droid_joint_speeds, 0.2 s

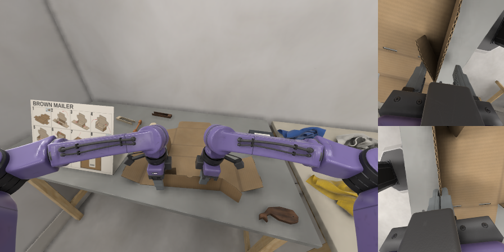R joints 106 38 83 113 -46 -94 13, 425 -51 68, 0 17 -99, 100 0 0, 6. L joints 109 41 79 114 -44 -104 15, 432 109 60, 0 0 -100, -100 -1 0, 56. Torso joints 597. Base. Head 0 36. Camera 138 0 529, 81 1 -59, 1 -100 0

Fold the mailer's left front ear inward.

[0.00, 0.00, 0.00, 0.00, 0.00, 0.00, 0.00, 1.00, 0.00, -0.08, 0.01, 0.00, 0.01, 0.02, 0.07, 0.40, 0.000, 0.000, 0.000, 0.00, 0.00, 0.00]
